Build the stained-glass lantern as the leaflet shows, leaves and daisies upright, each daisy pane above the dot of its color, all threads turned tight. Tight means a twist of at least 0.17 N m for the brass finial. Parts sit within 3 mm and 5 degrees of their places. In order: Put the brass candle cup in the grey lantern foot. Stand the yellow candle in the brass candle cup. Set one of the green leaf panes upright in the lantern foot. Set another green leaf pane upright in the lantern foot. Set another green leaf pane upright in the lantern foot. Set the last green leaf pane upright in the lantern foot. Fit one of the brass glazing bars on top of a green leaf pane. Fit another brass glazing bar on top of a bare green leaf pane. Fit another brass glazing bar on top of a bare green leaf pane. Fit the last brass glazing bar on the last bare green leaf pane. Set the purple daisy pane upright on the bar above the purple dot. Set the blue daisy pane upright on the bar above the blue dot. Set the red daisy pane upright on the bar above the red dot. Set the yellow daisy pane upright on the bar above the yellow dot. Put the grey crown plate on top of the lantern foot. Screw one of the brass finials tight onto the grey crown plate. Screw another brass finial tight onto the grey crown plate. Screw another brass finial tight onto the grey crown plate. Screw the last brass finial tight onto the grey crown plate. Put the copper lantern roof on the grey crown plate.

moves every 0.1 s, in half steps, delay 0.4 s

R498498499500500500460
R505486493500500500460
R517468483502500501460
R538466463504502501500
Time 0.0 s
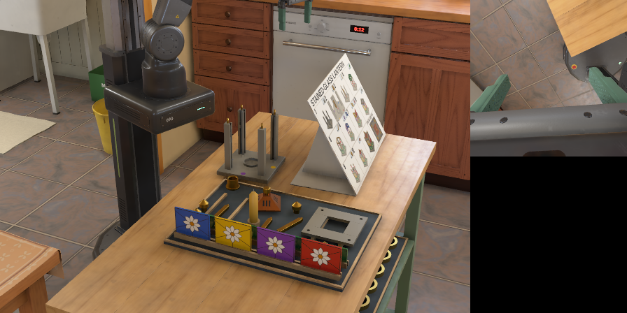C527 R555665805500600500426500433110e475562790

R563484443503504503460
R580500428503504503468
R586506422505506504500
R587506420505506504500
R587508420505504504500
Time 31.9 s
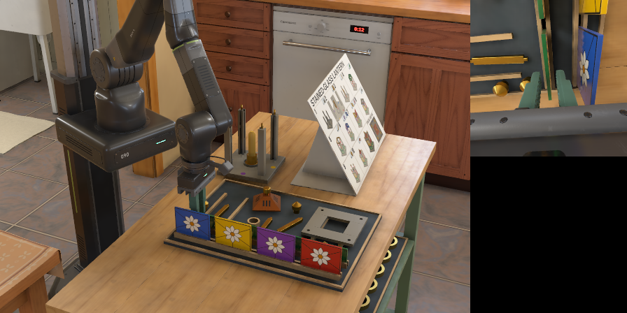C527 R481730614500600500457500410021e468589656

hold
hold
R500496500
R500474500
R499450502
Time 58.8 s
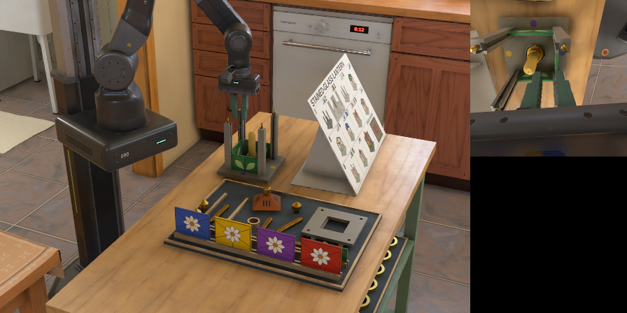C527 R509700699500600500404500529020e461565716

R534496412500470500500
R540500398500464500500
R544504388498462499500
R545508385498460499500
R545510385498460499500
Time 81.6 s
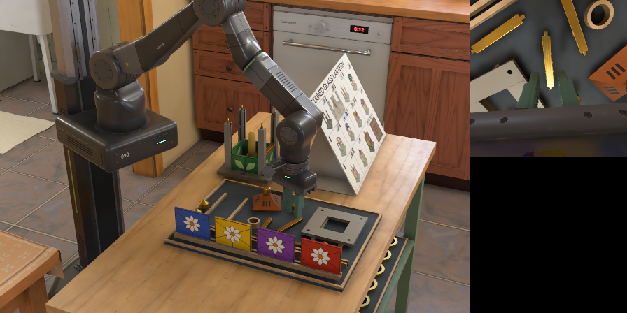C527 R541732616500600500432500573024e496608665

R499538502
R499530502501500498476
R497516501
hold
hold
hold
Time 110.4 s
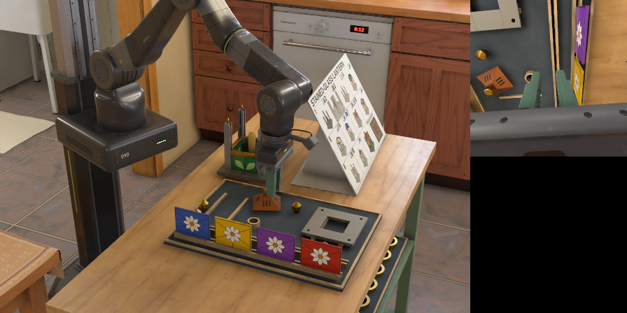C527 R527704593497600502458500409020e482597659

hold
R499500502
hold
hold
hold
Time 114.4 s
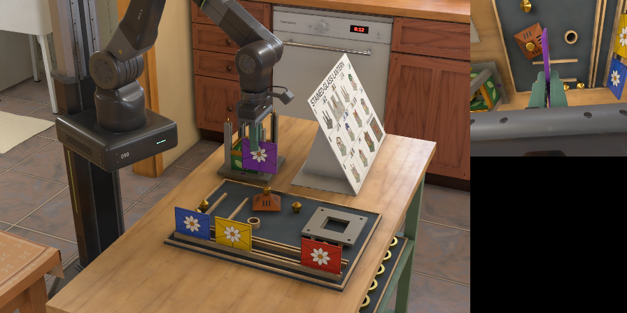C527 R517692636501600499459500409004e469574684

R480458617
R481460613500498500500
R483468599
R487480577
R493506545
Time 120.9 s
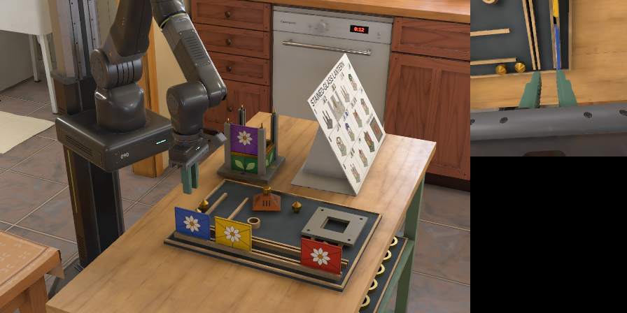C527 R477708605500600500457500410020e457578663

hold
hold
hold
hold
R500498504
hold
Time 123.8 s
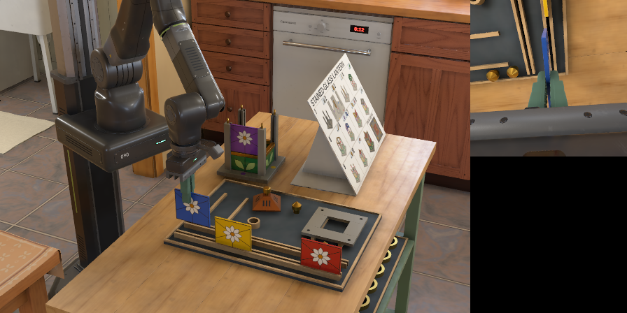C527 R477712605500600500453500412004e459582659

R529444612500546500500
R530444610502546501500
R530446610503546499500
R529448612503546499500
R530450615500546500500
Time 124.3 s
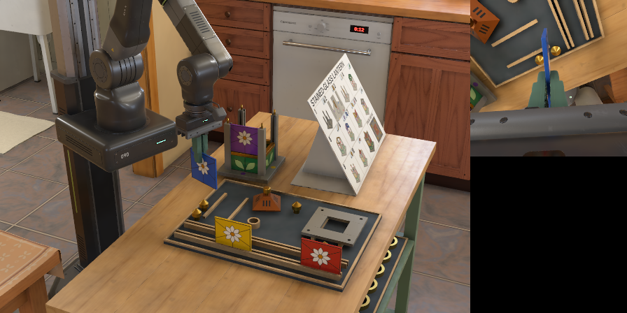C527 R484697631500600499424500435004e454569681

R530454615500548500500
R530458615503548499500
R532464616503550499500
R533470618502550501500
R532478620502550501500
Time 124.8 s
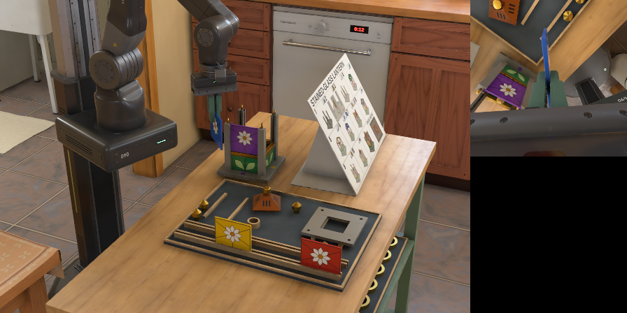C527 R493683661500600499404499472004e444561703

R532486616501548498500
R528494599501542498500
R521502577503532499500
R514518546503520499500
R507532520
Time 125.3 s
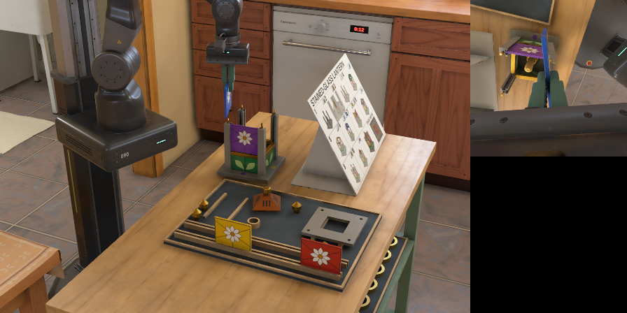C527 R501676692499600499402500518004e434558714

R502524505500502500500
R500508500
hold
hold
hold
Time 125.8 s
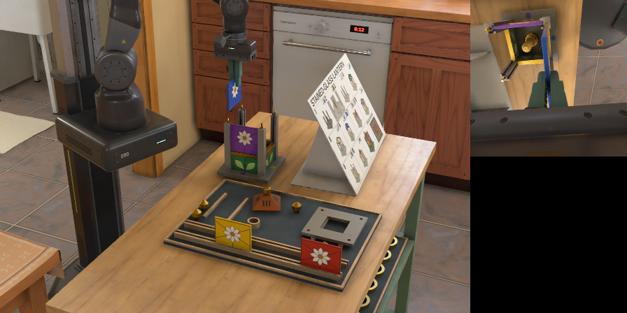C527 R505680707500600500408500538004e437558717

hold
R499500497
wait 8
R498514499
R498528499
R500532500499500502500
R498528499
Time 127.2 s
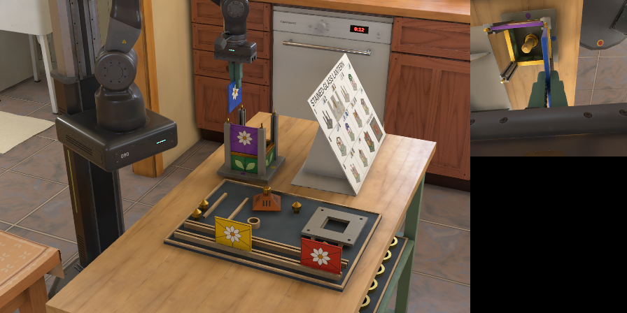C527 R506680707500600500408500538004e438559717

R498530499
R498536499
R500550500
R498564499
R499568497
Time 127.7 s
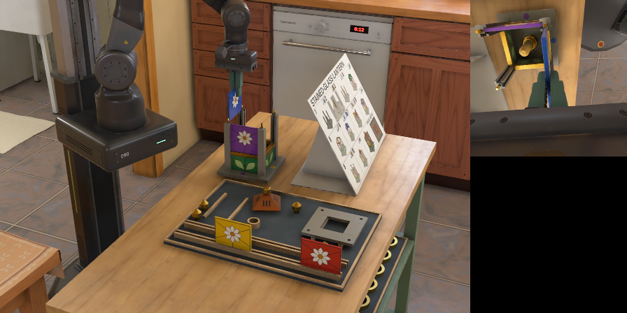C527 R506687707499600499408500538004e444560718

R499562497
R498546499
R498528499
R498510499
hold
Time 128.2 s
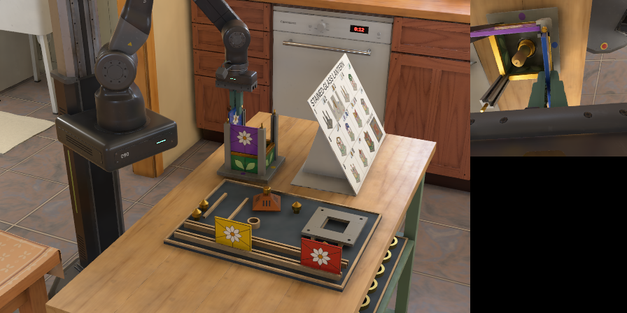C527 R506703707499600499408499538005e458564719

hold
hold
R498500499500500500513
hold
hold
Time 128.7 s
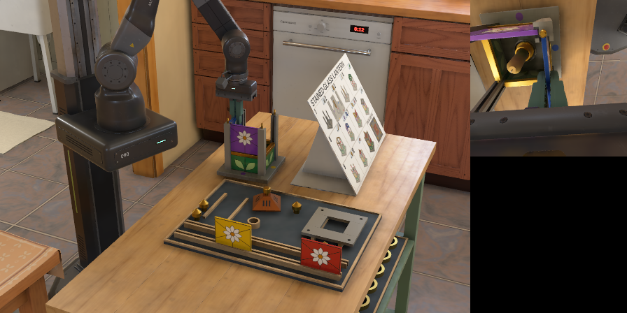C527 R506708707499600499408500538005e466567720

hold
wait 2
R498490499
R498460499
R501432492500498500503
R506424474501492498500
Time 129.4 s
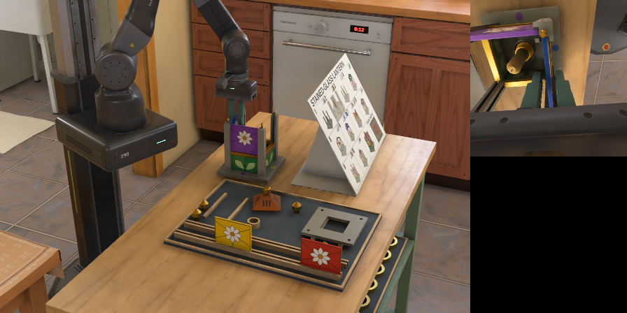C527 R506708707499600499408500538018e466567720

R513438449500484500500
R525468420500476500500
R533494399500468500500
R536508387500464500500
R535512385500464500500
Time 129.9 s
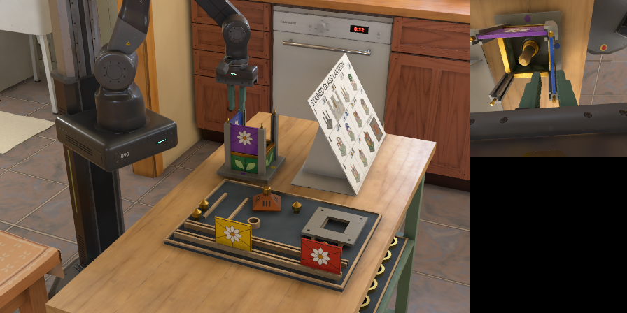C527 R507695703500600500406500534021e454563718

R535516385498464499500
R535516385498464499500
R537514384498464499500
R537514384498462499500
R535514385498462499500
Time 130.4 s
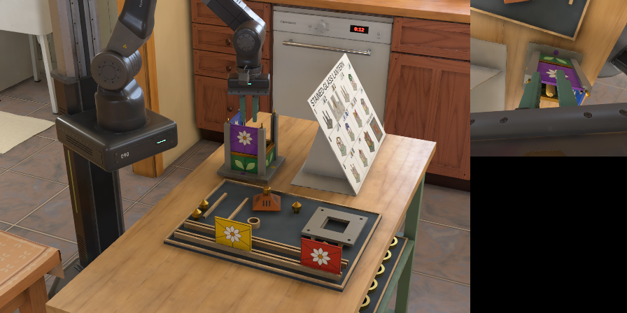C527 R515694675500600500400500505021e461565706

R534514386500464500500
R534514386500464500500
R534514386498464499500
R536512387498464499500
R536512387498464499500
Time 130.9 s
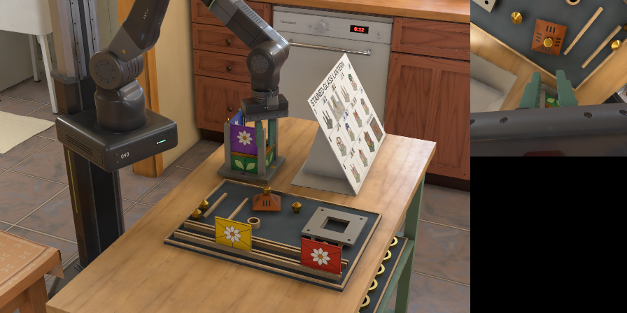C527 R525698644500600500404500471021e473575690

R535512385498462499500
R534512386498462499500
R536512387500464500500
R536514387500464500500
R534514386499464497500
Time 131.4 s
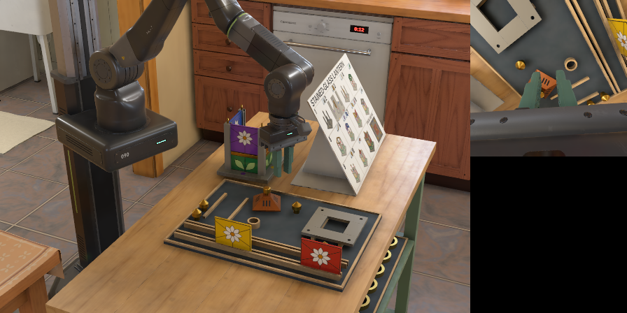C527 R536702609500600500422500437021e484593668

R534512391499466497500
R530512407498470499500
R523518432498478499500
R511526461498488499500
R504530484
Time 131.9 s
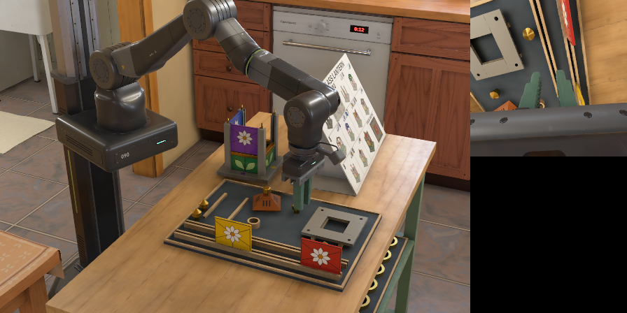C527 R544706582500600501445501417021e491613653

R501520498499498497500
hold
hold
hold
hold
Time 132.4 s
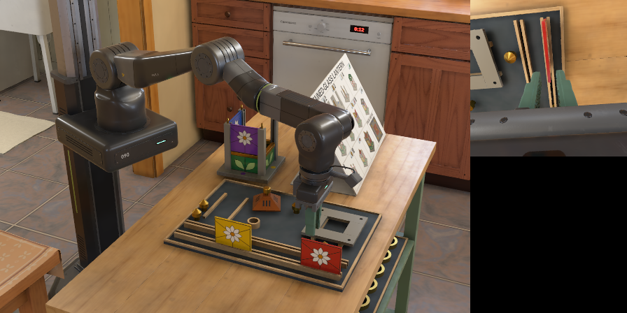C527 R548713568499600500457500410021e495637643

hold
R499496504
R498496506
hold
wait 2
R497520501
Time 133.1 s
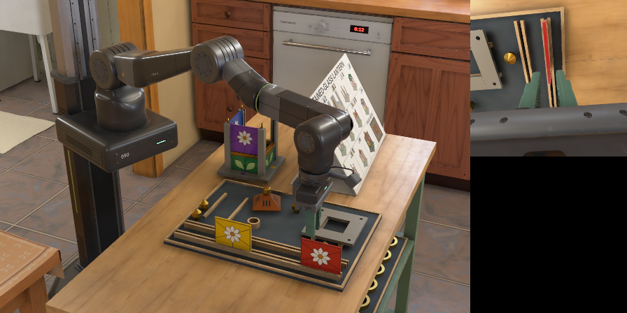C527 R548713569500600500457500410021e495637643

R497542501
R497548501
R497536501
R497528501
R497522501500500500480
R497514501
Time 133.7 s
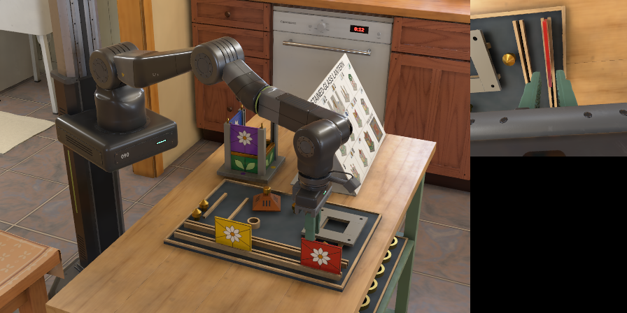C527 R548717569500600500457500410021e495638643

hold
hold
hold
hold
R499494502
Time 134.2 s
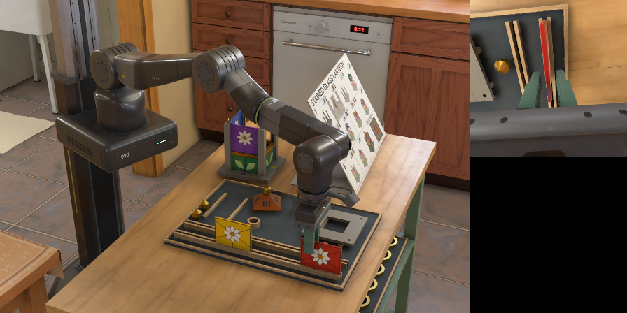C527 R548725569500600500457500410018e496642642

R499472502
R499448504
R496438509
R495440519
R488446547
R480452578
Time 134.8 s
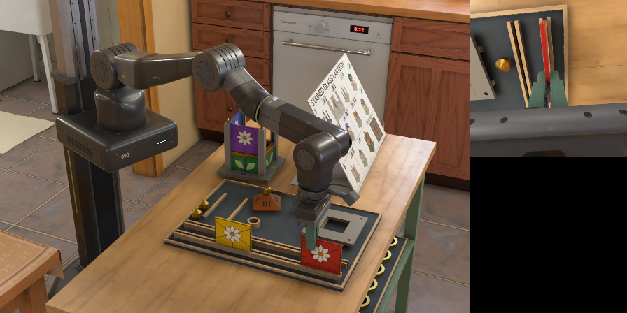C527 R548722569500600500457500410004e496641642

R474456604
R473460614500498500500
R473464618
R473466618
R471464618
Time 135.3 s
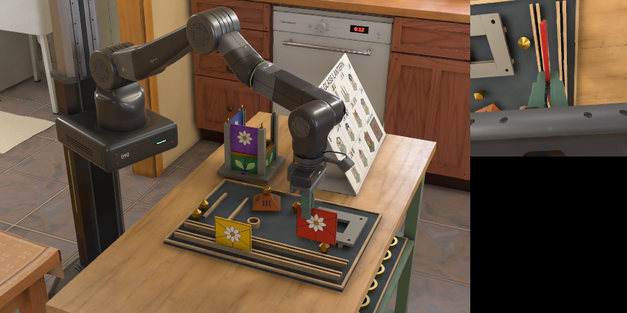C527 R545708581500600500457500410004e492620649

R471464618502498501500
R471464618
R472464616
R472462616500498500500
R472462616
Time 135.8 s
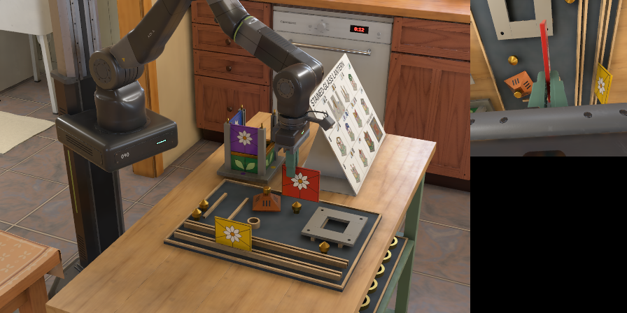C527 R538697616501600500458500409004e483589673

R471464618
R472464616
R474464616502498501500
R474464616
R472464616
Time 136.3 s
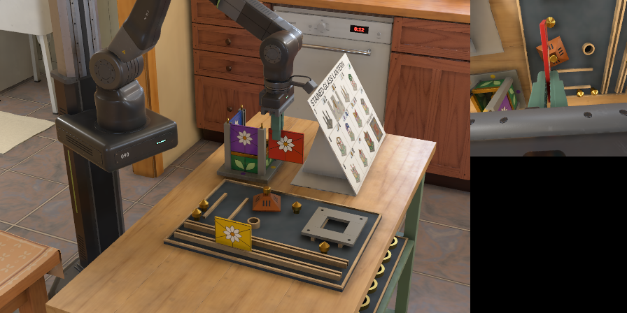C527 R531689644500600500459500409004e474576688

R471462618
R471462618500498500500
R474464616
R474464615
R474468610
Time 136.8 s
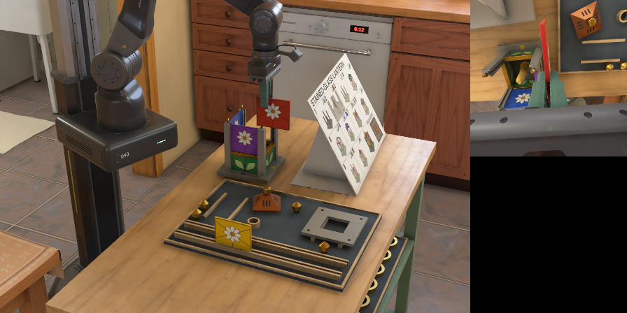C527 R525680676500600500460500408004e460565706

R477490592
R485516571502498501500
R493540540
R498548516
R499532502
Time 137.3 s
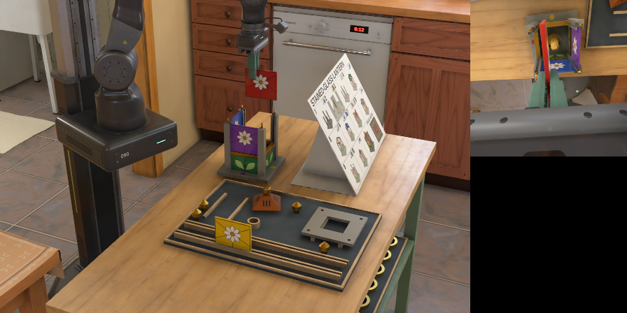C527 R518671706500600499461499408004e443560717

hold
hold
R498498499
hold
hold
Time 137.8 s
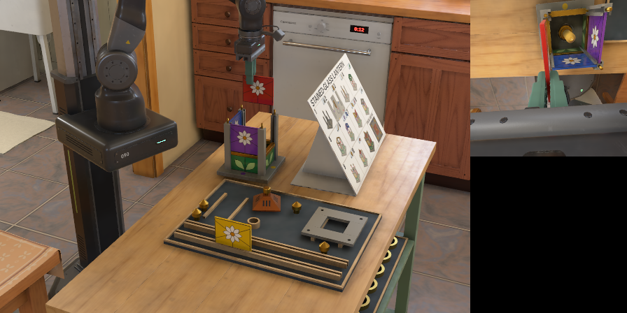C527 R516680714500600500462500408004e447561720

R499500497
hold
hold
hold
hold
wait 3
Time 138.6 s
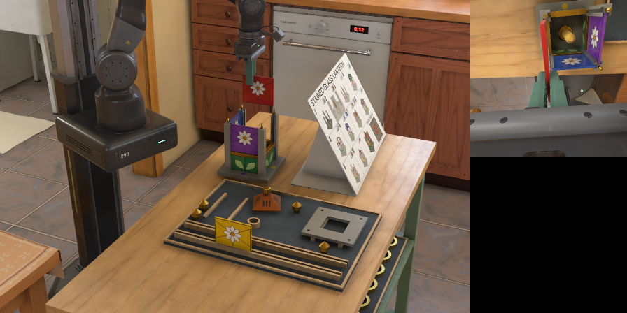C527 R516680714500600500462500408004e447561720

hold
R499514497
R499528497
R499532497
R499528497
R498528499
R498536499
R498554499
R498566499
R498568499
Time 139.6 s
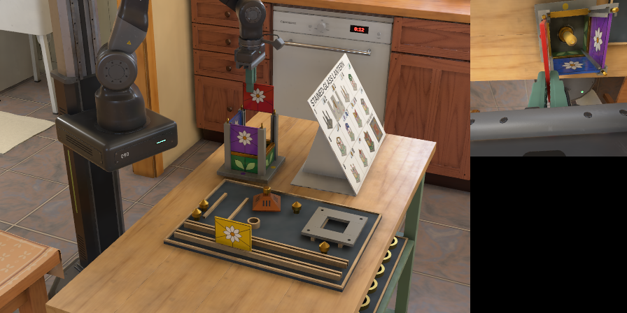C527 R517687713500600500462500408004e452562720

R498560499
R498544499
R498526499
R498510499
R498502499
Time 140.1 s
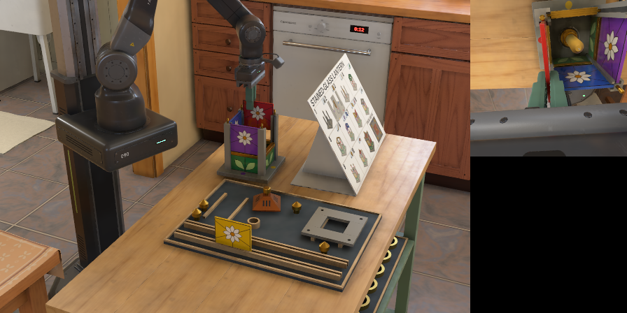C527 R516701713500600500462500408004e464567722

hold
hold
R498500499500500500513
hold
hold
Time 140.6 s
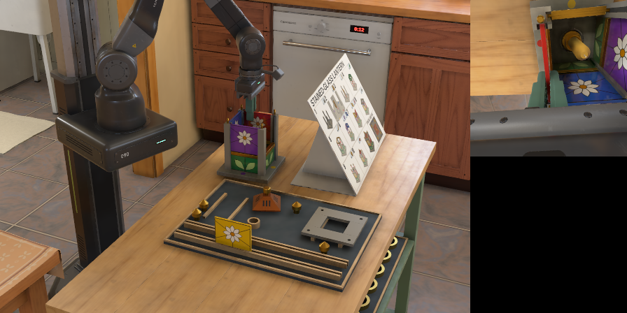C527 R517708713500600500462500408004e470570723

hold
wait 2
R499480497
R497448497
R495428485500500500503
R493426463
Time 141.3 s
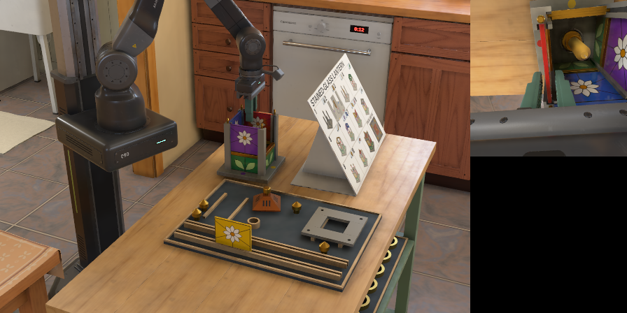C527 R517708713500600500462500408017e471570723

R492448432500502500500
R489480403
R485504385500502500500
R486514376
R484516376
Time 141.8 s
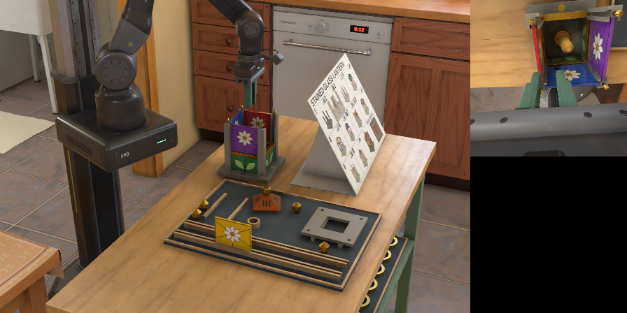C527 R516694708500600500462500408020e459565720

R484518376498502499500
R484518376
R484518376
R484518378
R484516378497502501500
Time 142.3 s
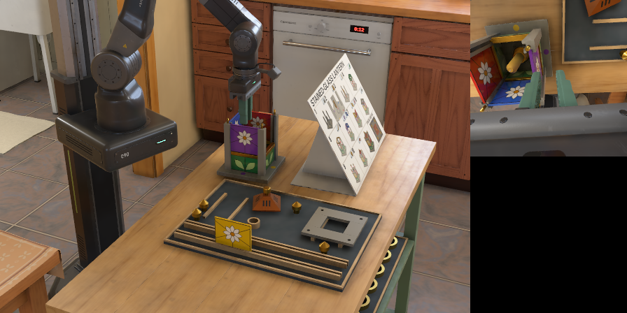C527 R512695677500600501461501408020e460565707

R484516376
R484518376500502500500
R485518378
R485518378498502499500
R484516378
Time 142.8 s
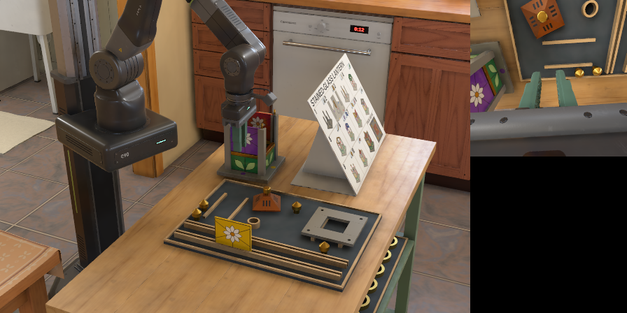C527 R508700644500600500459500409020e465571690

R484516378
R486516387498502499500
R487516402
R491522430
R495534464
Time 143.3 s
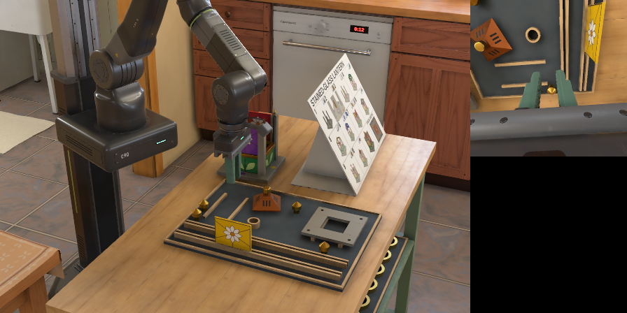C527 R503705610500600501458501409020e469580669

R498532488
R498516499
R499502502
hold
hold
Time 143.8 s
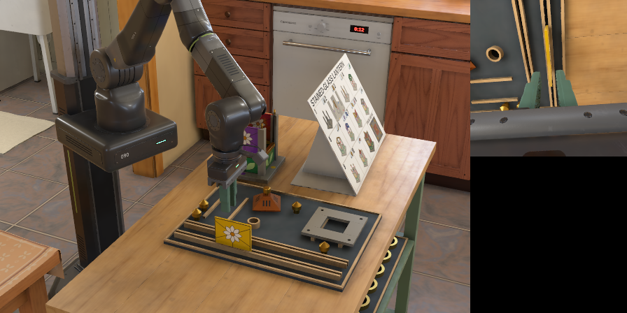C527 R501713591500600500457501410020e470592654

hold
hold
R500498504
hold
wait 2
R497520501
